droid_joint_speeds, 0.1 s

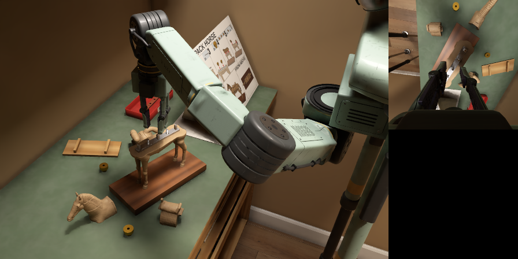R joints -78 114 70 107 60 100 46, 625 126 221, 0 0 -100, 99 14 0, 29. Torso joints 607. Base. Camera 228 809 792, 31 -74 -60, -91 -41 2

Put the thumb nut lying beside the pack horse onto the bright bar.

[-0.14, -0.05, -0.03, -0.22, 0.05, 0.18, -1.62, 0.74, -0.004, 0.000, 0.000, 0.00]
